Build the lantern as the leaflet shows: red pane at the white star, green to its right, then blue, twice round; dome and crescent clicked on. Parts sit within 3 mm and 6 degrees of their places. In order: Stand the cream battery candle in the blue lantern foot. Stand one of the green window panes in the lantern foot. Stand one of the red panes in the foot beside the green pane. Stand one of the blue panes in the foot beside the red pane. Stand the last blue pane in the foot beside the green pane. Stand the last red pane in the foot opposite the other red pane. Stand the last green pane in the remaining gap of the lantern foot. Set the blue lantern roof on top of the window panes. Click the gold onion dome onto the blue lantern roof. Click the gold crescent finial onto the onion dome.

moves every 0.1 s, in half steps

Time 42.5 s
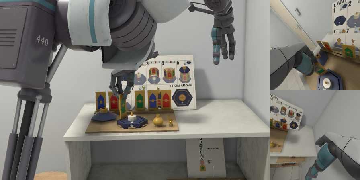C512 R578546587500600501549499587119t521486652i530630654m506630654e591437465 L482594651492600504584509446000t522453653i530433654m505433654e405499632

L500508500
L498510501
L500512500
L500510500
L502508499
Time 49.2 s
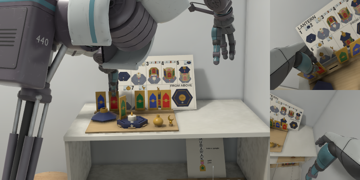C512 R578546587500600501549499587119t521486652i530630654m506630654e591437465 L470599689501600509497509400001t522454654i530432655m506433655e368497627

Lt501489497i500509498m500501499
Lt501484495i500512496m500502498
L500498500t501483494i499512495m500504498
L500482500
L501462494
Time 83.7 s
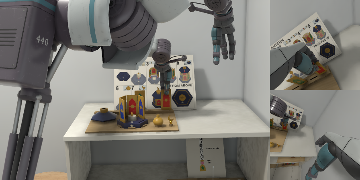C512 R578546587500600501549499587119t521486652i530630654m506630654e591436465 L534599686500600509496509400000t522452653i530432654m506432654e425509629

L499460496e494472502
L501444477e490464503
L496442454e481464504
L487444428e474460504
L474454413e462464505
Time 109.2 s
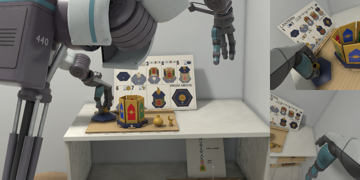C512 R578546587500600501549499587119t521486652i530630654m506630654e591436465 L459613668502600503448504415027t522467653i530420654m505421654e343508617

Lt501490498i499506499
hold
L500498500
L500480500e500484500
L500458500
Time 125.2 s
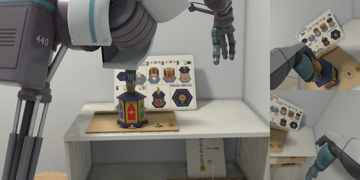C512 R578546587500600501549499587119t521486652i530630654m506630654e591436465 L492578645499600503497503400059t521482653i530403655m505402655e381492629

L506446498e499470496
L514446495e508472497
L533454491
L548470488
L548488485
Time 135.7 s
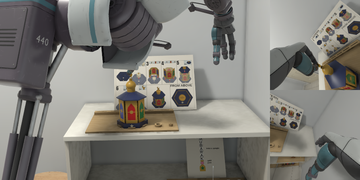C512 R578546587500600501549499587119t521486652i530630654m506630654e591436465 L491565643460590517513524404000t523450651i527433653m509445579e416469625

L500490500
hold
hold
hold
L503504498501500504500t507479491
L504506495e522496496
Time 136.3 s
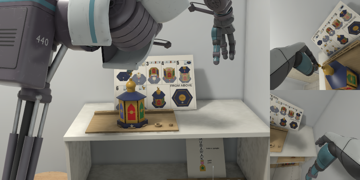C512 R578546587500600501549499587119t521486652i530630654m506630654e591436465 L491564643459590517513524404000t523450651i527433653m509445579e416468625

L505508494501500504500
L503506498
L500508500
L497506502
L495504504
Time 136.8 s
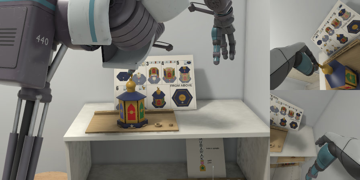C512 R578546587500600501549499587119t521486652i530630654m506630654e591436465 L492566643457589517513525404000t524450651i527433653m509445579e419468625

L495504504
L497502502
L498504501
hold
L500504500
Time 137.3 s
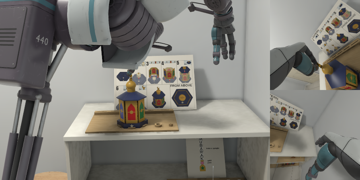C512 R578546587500600501549499587119t521486652i530630654m506630654e591436465 L491566643457589517513525404000t524450651i527433653m509445579e418469625

L502504499
L502506499
hold
hold
hold
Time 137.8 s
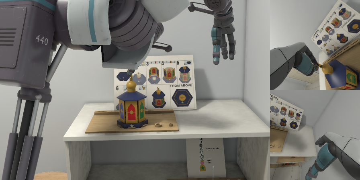C512 R578546587500600501549499587119t521486652i530630654m506630654e591436465 L491567643457589517513525404000t524450651i527433653m509445579e418469625

L501498502
L501492502
L500488500
L500486500
hold
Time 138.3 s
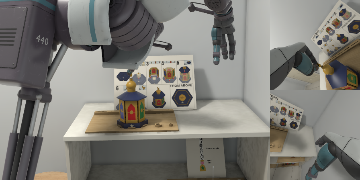C512 R578546587500600501549499587119t521486652i530630654m506630654e591436465 L491565643457589517513525404000t524450651i527433653m509445579e417468625

L500496500
hold
hold
L503504498498500504500
L505506496496500505500
L505508496
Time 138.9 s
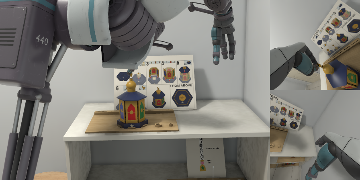C512 R578546587500600501549499587119t521486652i530630654m506630654e591436465 L491565643456588516512524404000t524450651i527433653m509445579e419468624

L503506500500500503500
L500506500
L498504501500500500500
L497504502
L495504504
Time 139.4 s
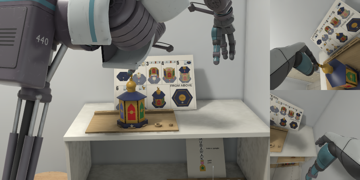C512 R578546587500600501549499587119t521486652i530630654m506630654e591436465 L492566643455588516512523404000t524450651i527433653m509445579e419469625

hold
L497502502
L500502503
hold
L502504499
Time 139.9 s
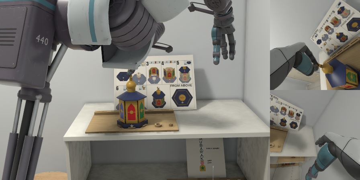C512 R578546587500600501549499587119t521486652i530630654m506630654e591436465 L491567643455588516512523404000t524450651i527433653m509445579e419470625

hold
hold
hold
L500504500t507474488i504526487
L500506500500498500500t508467484i505532482
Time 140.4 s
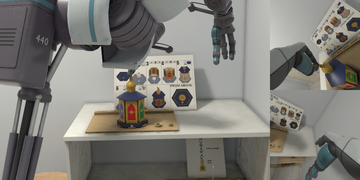C512 R578546587500600501549499587119t521486652i530630654m506630654e591436465 L491567643455588516512523404000t524450651i526433653m509445579e419470625

Lt508466482i506533481
L500502500t508465482i507534481
hold
hold
L502508499500498500500e510498497
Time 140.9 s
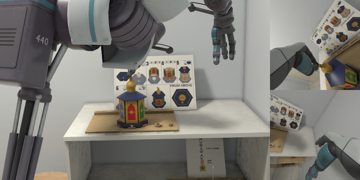C512 R578546587500600501549499587119t521486652i530630654m506630654e591436465 L491568643455588515513523404000t524449651i525433653m509445579e419470625

L503514500503496500500e516504498
L504518499504496499500
L504522499504494499500
L504526499503488500500
L506530501501486502500t505467483i507536480
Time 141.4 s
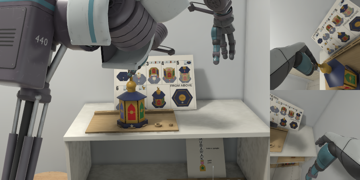C512 R578546586500600501549499587119t521486652i530630654m506630654e591436465 L492569643454587516517527405000t522448650i525432653m509445579e423472625

L506530501501490502500
hold
hold
hold
L498518501
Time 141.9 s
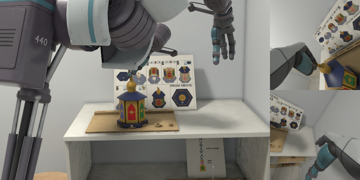C512 R578546586500600501549499587119t521486652i530630654m506630654e591436466 L492570643453587515523529407000t519445649i524430654m509445579e426473625

L497512502
L497506502
L497502502
hold
hold
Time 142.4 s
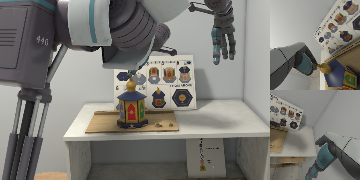C512 R578546587500600501549499587119t521486652i530630654m506630654e591436465 L492569643453587515523528407000t519446650i525431654m509445579e425473625

hold
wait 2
L500508500t505476489i505529486
Lt502492497i502510496
Lt500501500i500499500
hold
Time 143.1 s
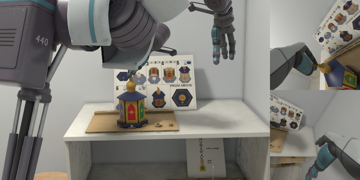C512 R578546587500600501549499587119t521486652i530630654m506630654e591436465 L492569643453587514523528407000t519447650i525428654m509445579e425473625

L500506503t500501500
L500506503t501501500i500501500
Lt501503500i500499499
Lt502511502i499493500m500501503
Lt502516503i498491500m500500505
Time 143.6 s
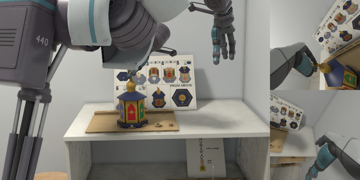C512 R578546587500600501549499587119t521486652i530630654m506630654e591436465 L492570643453587514522527407000t520453651i524424654m509445580e424473625

Lt503518503i498492500m500503507
Lt501508502i499498500m500501508
Lt500501501m500500505
Li500502501m500499505
hold
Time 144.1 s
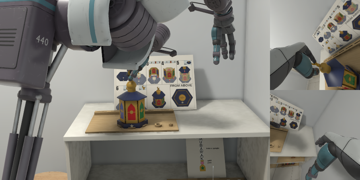C512 R578546587500600501549499587119t521486652i530630654m506630654e591436465 L492570643453587514522527407010t521463653i523420655m509446590e424473625

hold
L500484500t500502500i500499500m499499502e495482496
L500466500499500498500t500505500i499495500
L500458500497504492500t500509500i499491500
L496466498493510488500t501511500i499489500m500500501
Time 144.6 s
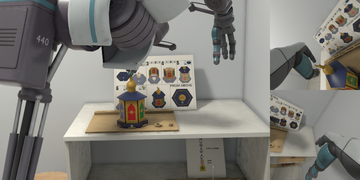C512 R578546587500600501549499587119t521486652i530630654m506630654e591436465 L492565643455588514522526406017t521468653i523416655m508445592e422470624

L494474499490516480500t501510500i499491499
L494482502488518474500t500506500
L495488504487520472500e409494507
L497488502486520471500e406496504
L498488501486520471500
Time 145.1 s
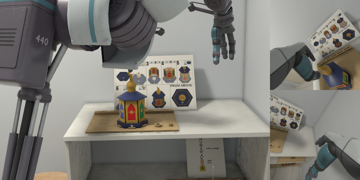C512 R578546587500600501549499587119t521486652i530630654m506630654e591436465 L492560643479597510510512401030t521477653i522407654m508445593e402467625

L500492503486520471500
L502488506489520471500
L501492504488518474500
L500496503491512481500
hold
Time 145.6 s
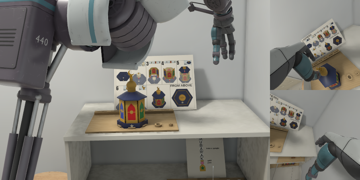C512 R578546587500600501549499587119t521486652i530630654m506630654e591436465 L493558644500600503497503400030t521477653i522407654m508445593e382472625

hold
hold
L502500499
L500500500
Lt500501500i500498501m500500501
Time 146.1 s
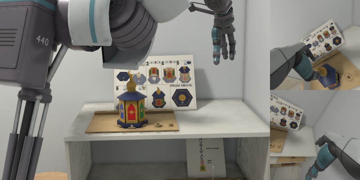C512 R578546587500600501549499587119t521486652i530630654m506630654e591436465 L493558644500600503497503400030t521477653i522407654m508445593e381472625

Lt500509501i501489502m500500512
Lt500522501i502480502m498483541
Lt500528500i505472499m497455556
Lt500527497i507478498m498430545
Li506484497m500449520
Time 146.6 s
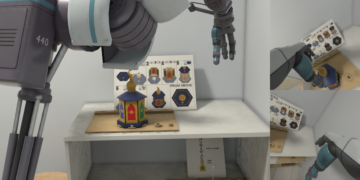C512 R578546587500600501549499587119t521486652i530630654m506630654e591436465 L493558644500600503497503400105t521508653i528376655m505391655e381472625

Lm500470502
Lm500486499
hold
hold
hold
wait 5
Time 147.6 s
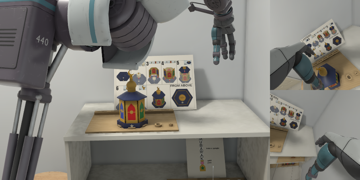C512 R578546587500600501549499587119t521486652i530630654m506630654e591436465 L493558644500600503497503400119t521513651i530371653m506370654e381472625

L500514500t500491502i500507501m500504500
L501530502t500487502i500510501m500507500e506512505
L501544502t500485502i500512501m500510501e512516506
L501548504t500487500i500510500m500510500e512520506
L498552501t500489500i500510500m500511500e510524507
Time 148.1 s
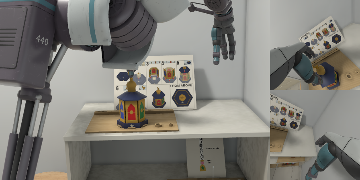C512 R578546587500600501549499587119t521486652i530630654m506630654e591436465 L493567644500600503497503400091t521495653i530386655m506382654e383475626

L498548501500502500500t500490500i500511500m500511500e507526507
L500548500t500490500i500511500m500511500e507524507
L500548500t500490500i500511500m500511500e512522506
L500540500t500491500i500510500m500511500
L499534498t500498500i500505500m500511500
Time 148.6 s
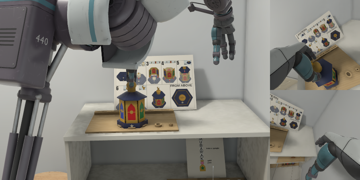C512 R578546587500600501549499587119t521486652i530630654m506630654e591436465 L493579644499600503496503400060t521481653i530403655m506399655e385481628

L500518500t500499500i500504500m500505500
Lt500503500i500501500m500500499
Lt500497500i500503500m500500499
Lt500500499i500501500m500502500
Lt500496500i500502500m500504501
